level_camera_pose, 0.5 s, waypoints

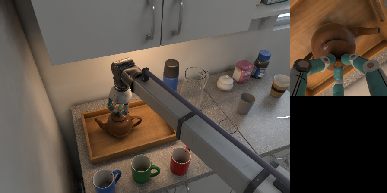R -112 761 725, -15 99 7, -66 -15 74, 12, tips 0 -15 146, 12 6 147, -12 7 146. Camera 907, 0 68 73, 100 -1 0
R472690431485599507434485574012t500500500i500500500m500500500

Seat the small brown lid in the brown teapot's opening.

R472693431485599507434485574000t500508496i490494495m509495495
